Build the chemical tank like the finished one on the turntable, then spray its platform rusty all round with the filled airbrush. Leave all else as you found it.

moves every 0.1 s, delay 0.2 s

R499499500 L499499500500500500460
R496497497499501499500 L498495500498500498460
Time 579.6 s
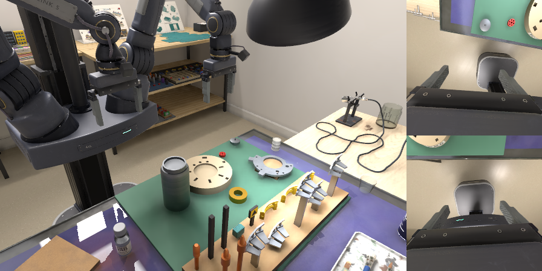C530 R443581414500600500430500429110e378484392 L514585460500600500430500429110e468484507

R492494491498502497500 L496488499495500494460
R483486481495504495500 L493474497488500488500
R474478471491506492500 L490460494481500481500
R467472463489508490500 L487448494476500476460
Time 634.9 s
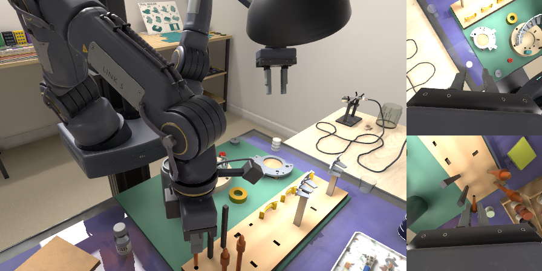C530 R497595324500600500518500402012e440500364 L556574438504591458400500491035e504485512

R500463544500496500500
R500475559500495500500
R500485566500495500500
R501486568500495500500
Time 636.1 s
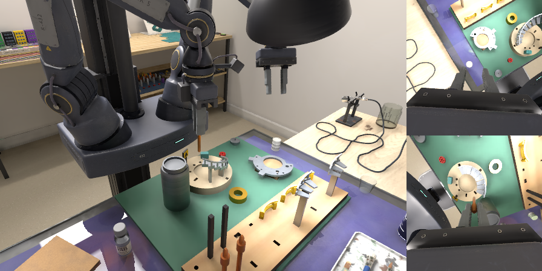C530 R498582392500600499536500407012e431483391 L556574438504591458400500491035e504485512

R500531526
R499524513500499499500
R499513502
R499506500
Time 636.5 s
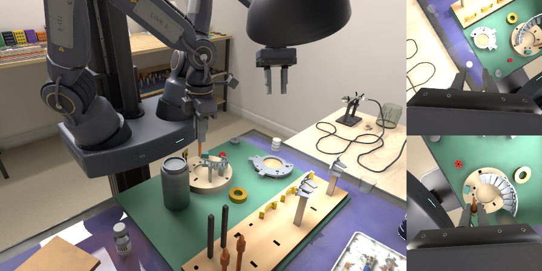C530 R498596404500600499539499408012e441485394 L556574438504591458400500491035e504485512

R499502500
hold
hold
R499500500
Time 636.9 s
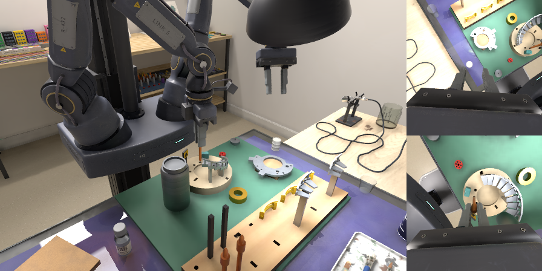C530 R498597404500600499539499408012e442485394 L556574438504591458400500491035e504485512

R498502500
R498503500
R498505499
R499507500
R499510500
R499511500
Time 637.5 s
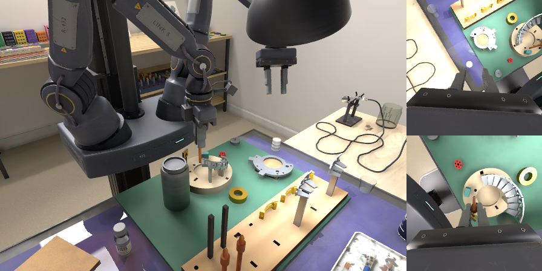C530 R498599404500600499539499408012e443486394 L556574438504591458400500491035e504485512

R499510500
R499506500500500500500
hold
hold
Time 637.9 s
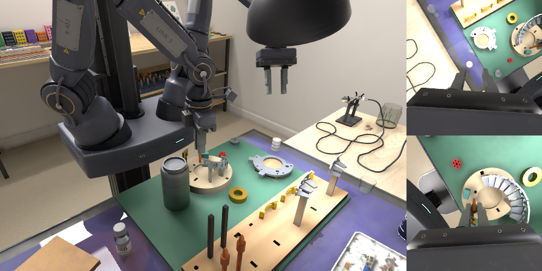C530 R498603404500600499539499408012e446487394 L556574438504591458400500491035e504485512

R498501500500500500508
hold
hold
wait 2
L499499500
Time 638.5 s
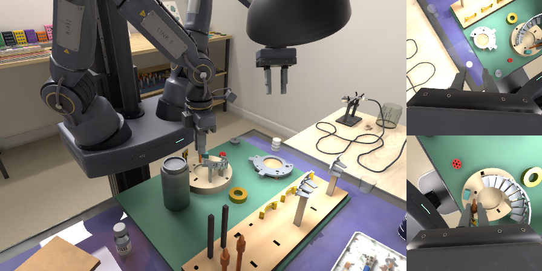C530 R498604404500600499539499408020e446487394 L556574438504591458400500491035e504485512

R499495500
R499488500
R500475498
R500462495
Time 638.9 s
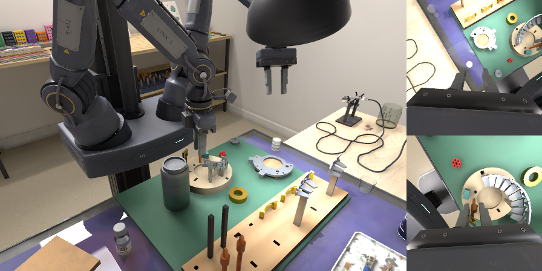C530 R498602404500600499539499408020e445487394 L556574438504591458400500491035e504485512

R503461482501501498507
R506473462502503496500
R509485445503504495500
R510491439503504494500
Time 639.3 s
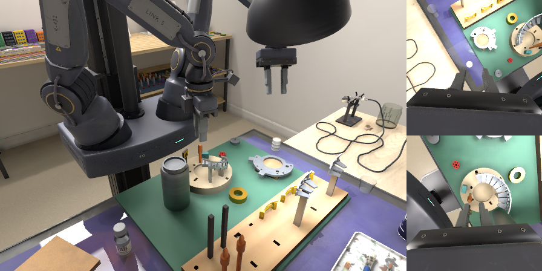C530 R500588397503600501537500407020e435484390 L556574438504590458400500491035e504485512

R511492439502505493500
R512491438502505493500
R512490438501504493500
R511489438501504493500
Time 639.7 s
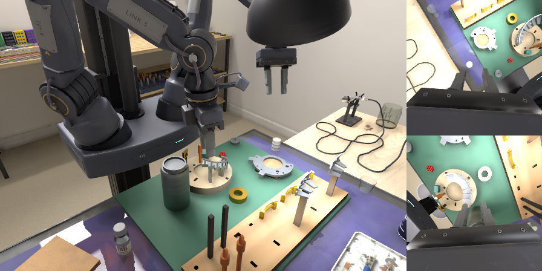C530 R505585372512599504531501405027e432487381 L556574438504591458400500491035e504485512

R511488438501505492500
R511489439502505492500
R511489438502504493500
R511489439501504493500
